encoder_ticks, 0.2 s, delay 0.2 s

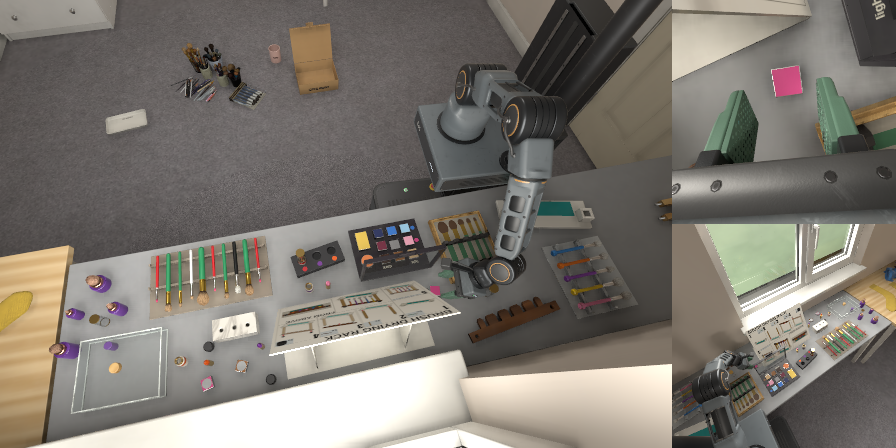R joints -82 54 86 138 -48 121, 224 500 853, 49 -6 -87, -14 -99 -1, 50. Torso joints 530. Base. Camera 578 717 1804, -6 -43 -90, -99 14 1
1114,2659,3030,3619,1500,3429,50,530,0,0,2048

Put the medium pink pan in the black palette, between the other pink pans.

1140,2718,3006,3588,1534,3443,47,530,0,0,2048
